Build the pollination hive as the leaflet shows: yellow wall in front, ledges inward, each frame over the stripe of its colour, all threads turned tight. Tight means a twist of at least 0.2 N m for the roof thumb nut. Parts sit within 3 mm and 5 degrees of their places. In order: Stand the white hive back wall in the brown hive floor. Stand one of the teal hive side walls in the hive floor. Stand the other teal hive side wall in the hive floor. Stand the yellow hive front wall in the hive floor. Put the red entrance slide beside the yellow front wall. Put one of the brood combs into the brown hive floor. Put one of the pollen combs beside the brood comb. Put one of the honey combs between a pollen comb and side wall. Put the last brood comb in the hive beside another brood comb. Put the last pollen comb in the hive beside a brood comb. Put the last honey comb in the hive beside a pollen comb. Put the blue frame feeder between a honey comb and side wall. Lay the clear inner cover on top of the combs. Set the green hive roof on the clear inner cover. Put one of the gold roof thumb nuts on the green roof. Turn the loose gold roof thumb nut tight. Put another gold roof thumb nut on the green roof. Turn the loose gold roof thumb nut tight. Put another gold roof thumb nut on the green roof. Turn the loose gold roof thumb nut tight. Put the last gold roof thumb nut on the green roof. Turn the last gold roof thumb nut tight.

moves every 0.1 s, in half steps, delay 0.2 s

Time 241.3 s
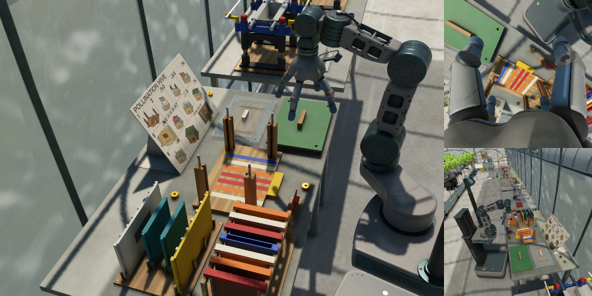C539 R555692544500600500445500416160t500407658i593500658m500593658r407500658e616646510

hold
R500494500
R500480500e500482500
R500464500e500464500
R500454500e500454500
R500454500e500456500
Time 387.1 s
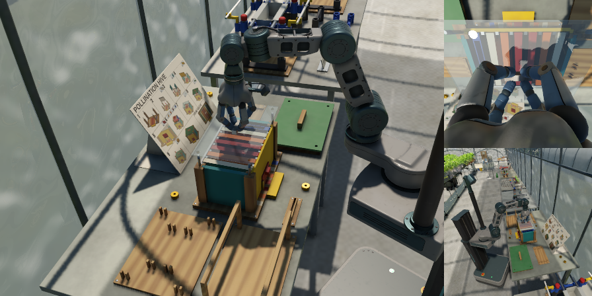C539 R501707538500600500410500457020t500480656i520500657m500520657r480500657e573639534

R500510500
R499510498
R502510499
R502506499
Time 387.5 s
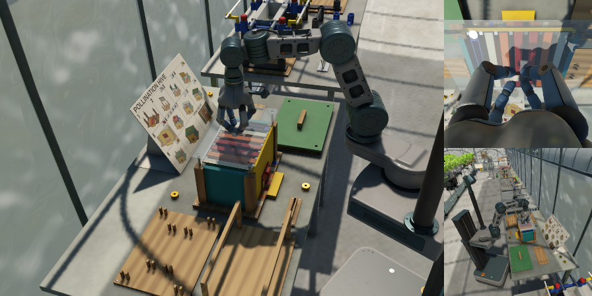C539 R501710538500600500410500457020t500480656i520500657m500520657r480500657e573639535

hold
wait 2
R500500500
R500510500
R500522500
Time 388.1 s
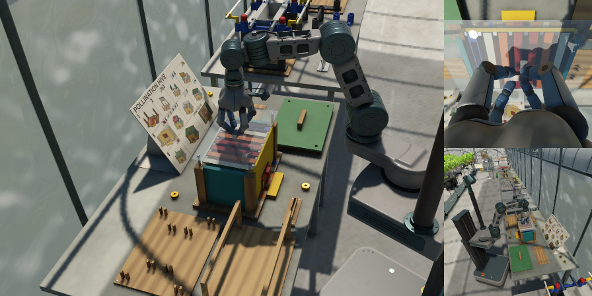C539 R501711538500600500410500456020t500480656i520500657m500520657r480500657e573639535

R501532502
R501536502t500518490i468500478m500468478r532500478
R503530501t500506497i488500494m500488494r512500494
R502520499t500499500i501500500m500501500r499500500
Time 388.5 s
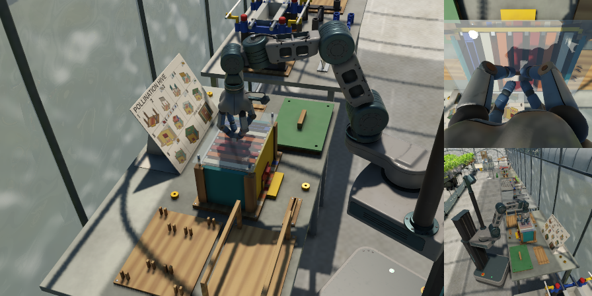C539 R501716538500600500410500456020t500480656i520500657m500520657r480500657e572640535

Rt500497500i503500500m500503500r497500500
R500500500t500496500i504500500m500505500r496500500
Rt500493501i508500500m500508500r492500500
Rt500491501i508500500m500508500r492500500
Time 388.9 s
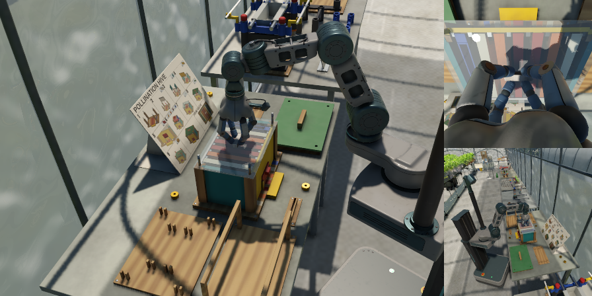C539 R501720538500600500410500456026t500477656i523500657m500523657r477500657e571640535

Rt500495501i506500500m500505500r495500500
R500498500t500499500i502500500m500501500
R500482500t500501500
R503460503i499500500r501500500
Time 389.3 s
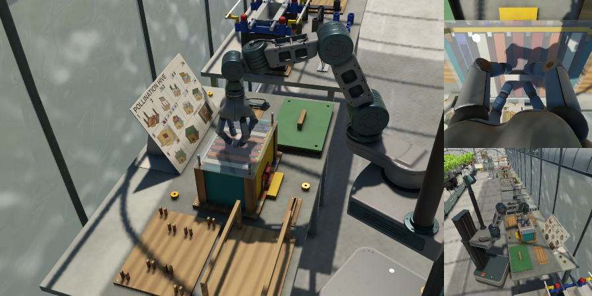C539 R501720538500600500410500456042t500469657i530500657m500530657r470500657e571640535

R517442521500496500500
R532434541500494500500
R550442564500492500500
R562458578500490500500
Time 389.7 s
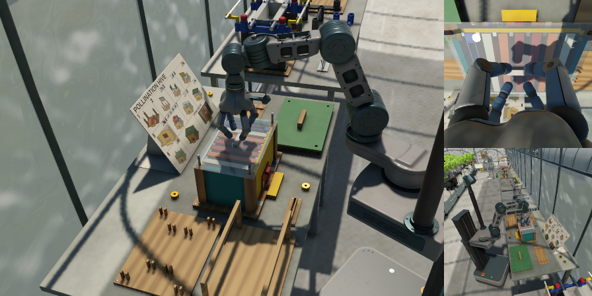C539 R503711540500600500411500455040t500470657i530500657m500529657r471500657e576638536

R570476588499490498500
R573492589499490498500
R572508587
R572522585502496499500
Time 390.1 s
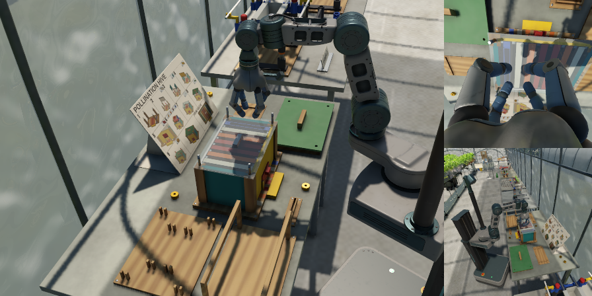C539 R516703557500600500414500449040t500470657i530500657m500529657r471500657e588636543

R570538582
R568550578500502500500
R567558574500506500500
R565562571500506500500
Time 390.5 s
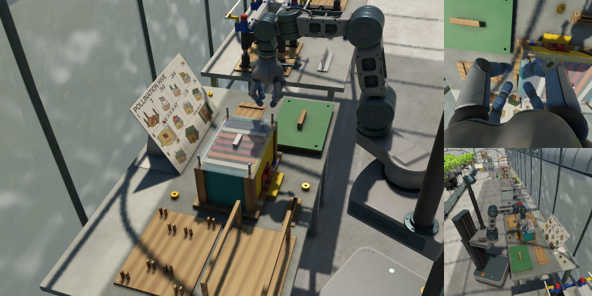C539 R531709575500600500416500446040t500470657i530500657m500529657r471500657e599635548

R565564569502506499500
R565564569502506499500
R565564571500506500500
R565564569500508500500
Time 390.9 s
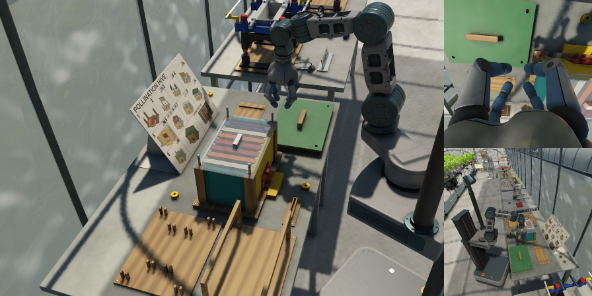C539 R545722590500600500413500450040t500470657i530500657m500529657r471500657e604635554

R562564568502508499500
R559562560502506499500
R545550546
R530536531500502500500
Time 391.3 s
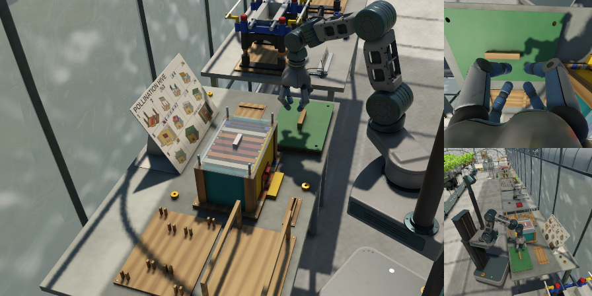C539 R559736605500600500411500455040t500470657i530500657m500529657r471500657e606638563

R512518514
R504506505
hold
hold
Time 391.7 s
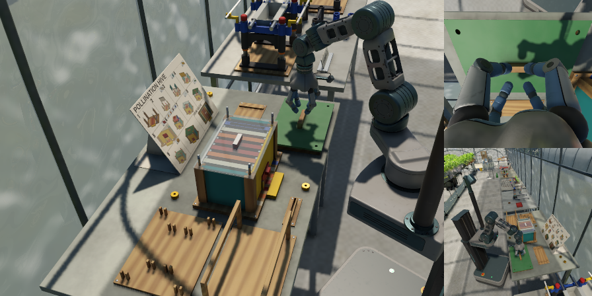C539 R564743610500600499410500456040t500470657i530500657m500529657r471500657e606639566

hold
hold
R497500499
hold
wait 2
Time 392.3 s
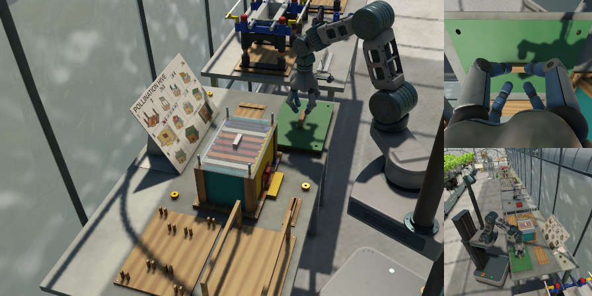C539 R564743610500600500410500456040t500470657i530500657m500529657r471500657e606639566

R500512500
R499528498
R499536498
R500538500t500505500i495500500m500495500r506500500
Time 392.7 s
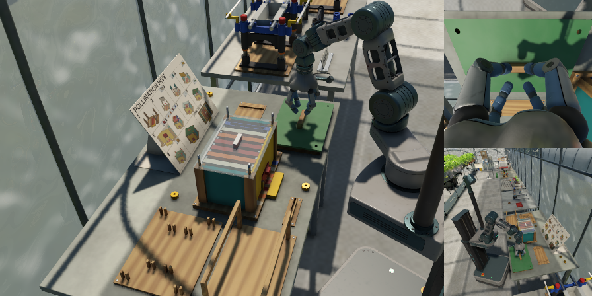C539 R564745610500600500410500456040t500470657i530500657m500529657r471500657e605640567

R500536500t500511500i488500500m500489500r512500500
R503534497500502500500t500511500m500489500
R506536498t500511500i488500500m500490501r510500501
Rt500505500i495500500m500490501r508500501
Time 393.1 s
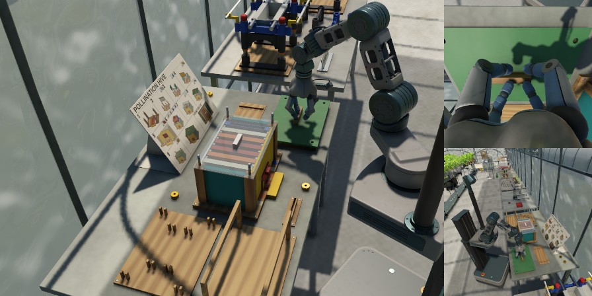C539 R563750610498600501410499456028t500477657i523500658m500524657r478500657e603641569

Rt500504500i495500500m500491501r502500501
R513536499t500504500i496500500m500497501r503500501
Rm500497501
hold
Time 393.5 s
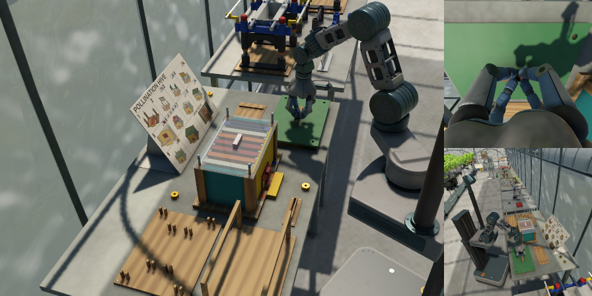C539 R562750610497600501410497456013t500485657i515500658m500517656r487500656e603641569

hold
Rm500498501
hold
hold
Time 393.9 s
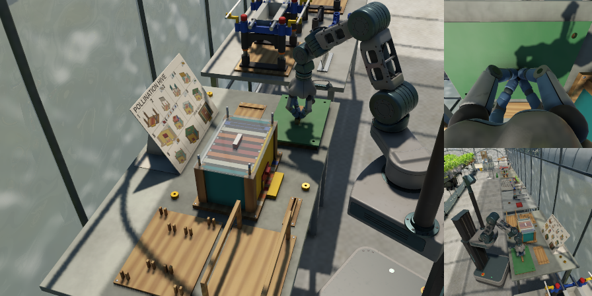C539 R562750610497600501410498456010t500487658i513500658m500516656r488500656e604641569

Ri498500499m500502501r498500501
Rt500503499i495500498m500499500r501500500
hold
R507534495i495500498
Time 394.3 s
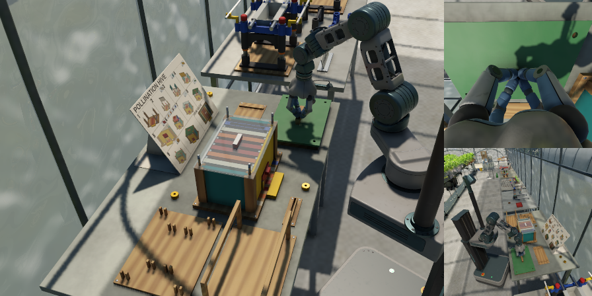C539 R563750611497600501410498456008t500487658i512500658m500515655r488500655e603641569

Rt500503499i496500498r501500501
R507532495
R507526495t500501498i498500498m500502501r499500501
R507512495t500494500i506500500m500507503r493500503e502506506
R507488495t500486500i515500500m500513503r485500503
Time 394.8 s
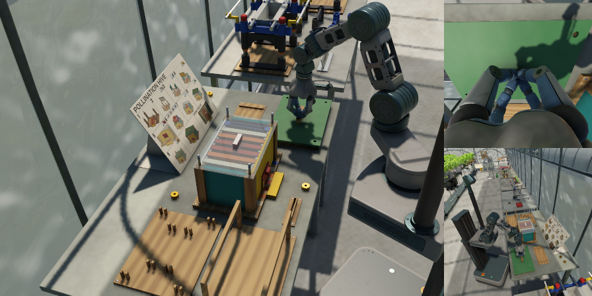C539 R563750611498600501410499456006t500488657i511500657m500513654r489500654e603641569

R505454496t500483501i518500501m500516503r482500503
R499428498500502500500r485500502
R499426498500504500500t500494500
R501442508r497500500
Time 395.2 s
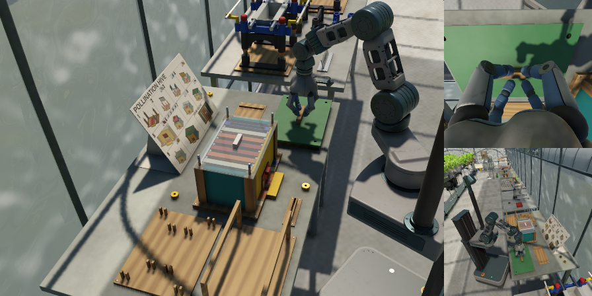C539 R564742610499600500410500457036t500472658i527500658m500527657r474500657e607639565

R496466528499494498500
R494496537499490498500
R494530533
R496546523500500500500
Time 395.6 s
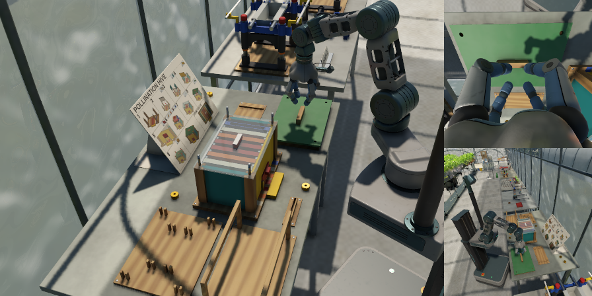C539 R563734614500600500411500454040t500471657i530500658m500529657r471500657e607639566

R499544509500502500500
R499532503
hold
hold
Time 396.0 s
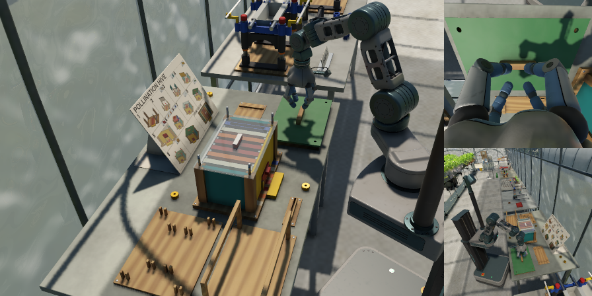C539 R563742617500600500411500455040t500471657i530500658m500529657r471500657e604642570

hold
R502514499
R502528499
R502538499
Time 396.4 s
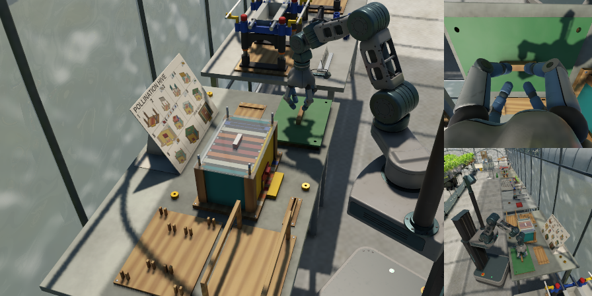C539 R563744617500600500411500455040t500471657i530500658m500529657r471500657e604642571

R502538499t500506500i493500500m500495500r506500500
R504536498t500512500i487500500m500489500r512500500
R502532499t500512500i487500500m500489500r512500500
R500520500t500499500i500500499m500488500r509500500
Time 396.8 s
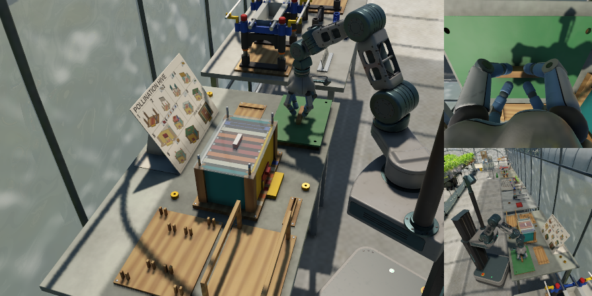C539 R564752617501600500411500455031t500475658i525500658m500526657r475500658e602644573

Rt500510494i484500491m500485492r516500491
Rt500521487i468500479m500470480r532500479
Rt500530481i456500468m500460468r542500467
R500498500i458500469r541500469
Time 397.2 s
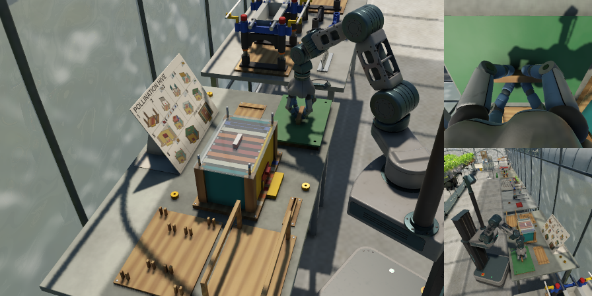C539 R564754617500600500411500455025t500478657i522500657m500522658r479500658e601645574

R500482500t500528483i459500470m500461471
R500460500
R494430496501498502500
R486408493
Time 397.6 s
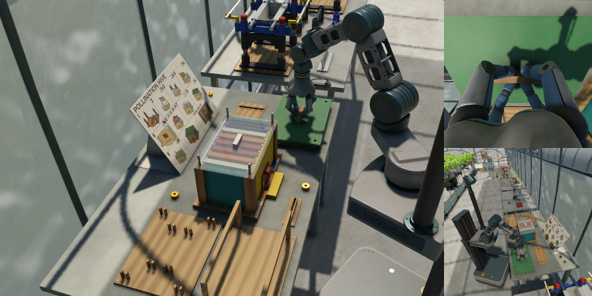C539 R564751617500600500411500455023t500479656i521500657m500521657r479500657e602644573

R478394488500496500500
R471392482500492500500
R467392477500492500500
R464394476499492498500
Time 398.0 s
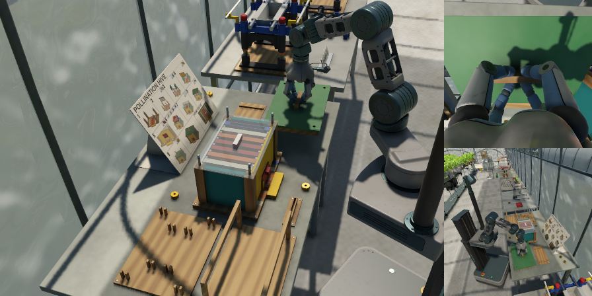C539 R559730614500600500412500452023t500479656i521500657m500521657r479500657e606639565

R461398473499492498500
R456402466500492500500
R453408459500492500500
R449414449500492500500
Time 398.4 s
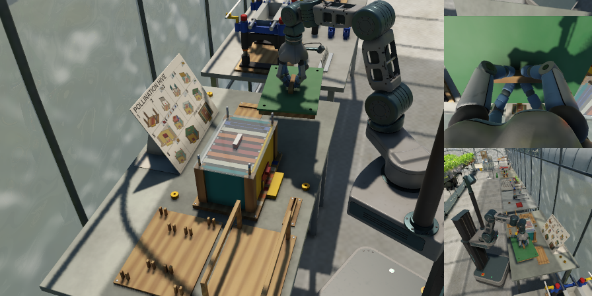C539 R551708608500600500415500447023t500479656i521500657m500521657r479500657e604637559

R445430438500494500500
R442444426500496500500e474500478
R440462416
R440476412
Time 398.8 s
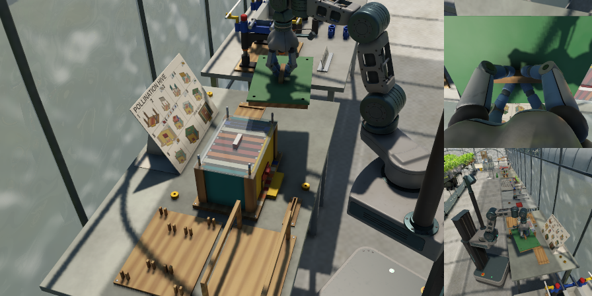C539 R540693596500600500418500443023t500479656i521500657m500521657r479500657e599636554

R439482408500504500500t500527484i459499471r540499469
R440484406500506500500
R441482408500508500500
R440482410500508500500i459499471m500461470r540499469
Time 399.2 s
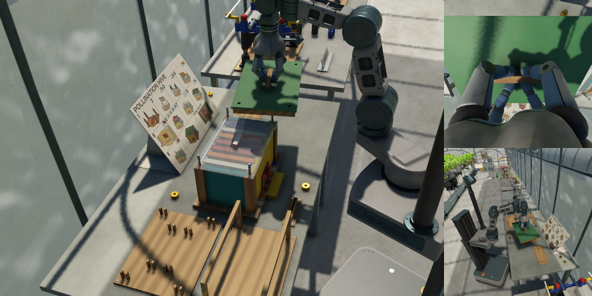C539 R527689576500600500416500445023t500479656i521500657m500521657r479500657e592636548

R438484411500508500500i459499471r540499469
R437490409500508500500i459499471r540499469
R439502408500510500500i459499471r540499469
R442518411498510501500i459499471r540499469
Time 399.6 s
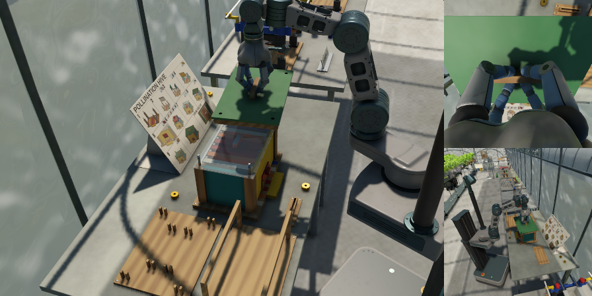C539 R514686557500600500413500450023t500479656i521500657m500521657r479500657e582637541

R446536421498508501500i459499471r540499469
R456550434500504500500i460498471r540498469e468512479
R472550457500502500500i460498471r540498469
R489540483i460498471r540498468
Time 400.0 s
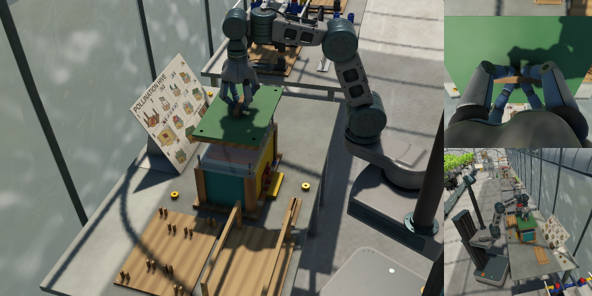C539 R502694540500600500411500455023t500479656i521500657m500521657r479500657e573639534

R498520494i460498471r540498468
Ri460498471r540498469
Ri460498471r540498469
Rt500526485i460498471r540498469
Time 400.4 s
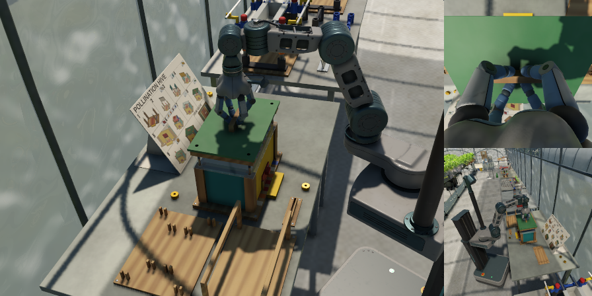C539 R500700537500600500410500456023t500479656i521500657m500521657r479500657e572640534

Ri460498471r540498469
Ri460498471m501461470r540498469
R503498501i460498471m501461470r540498469
Ri460498471m501461470r540498469
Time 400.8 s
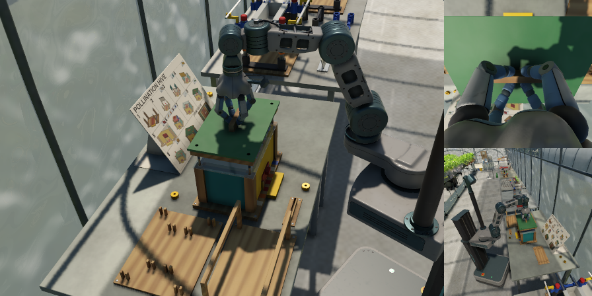C539 R500700537500600500410500456023t500479656i521500657m500521657r479500657e572639534

Ri460498471m501461470r540498469
Ri460498471m501461470r540498469
Ri460498471m501461470r540498469
Ri460498472m501461470r540498469
R503500501500502500500i460498472m501461470r540498469
R502504499i460497472m501461470r540498469
R502508499i460497472m501461470r540498469
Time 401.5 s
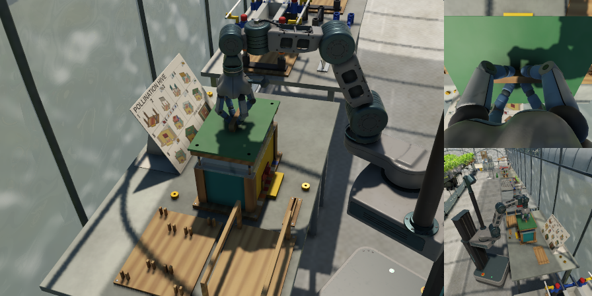C539 R501700538500600500410500456023t500479656i521500657m500521657r479500657e573639534

R502508499i460497472m501461470r540497469
R502508499i460497472m501461470r540497469
R502508499i460497471m501461469r540497468
R500506500i460497471m501461469r541497468
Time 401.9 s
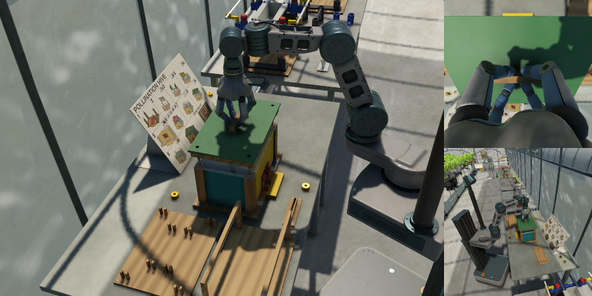C539 R501702537500600500410500457023t500479656i521500657m500521657r479500657e573639534

R500502500i460497471m501461469r540497468
Ri460497471m501461470r540497468
Ri460497471m501461470r540497468
Ri460497471m501461470r540497468
